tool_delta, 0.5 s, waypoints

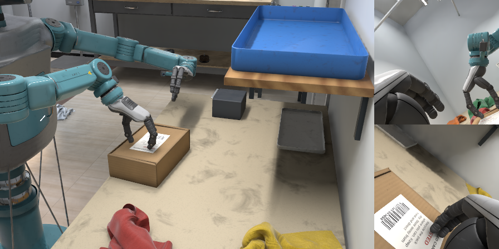R -138 527 999, 4 100 6, 93 -2 -37, 46, tips 15 18 125, 22 76 125, 3 83 128. L -45 468 1215, -18 57 -80, -5 81 59, 31, tips 15 -24 124, 21 -70 125, 4 -70 126. Base. Camera 621, 0 43 90, 100 1 0

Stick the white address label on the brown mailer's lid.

R510494500500501500496t499500500i500500500m501492498 L500500500500500501501t500500500i500500500m500500499 B500500500
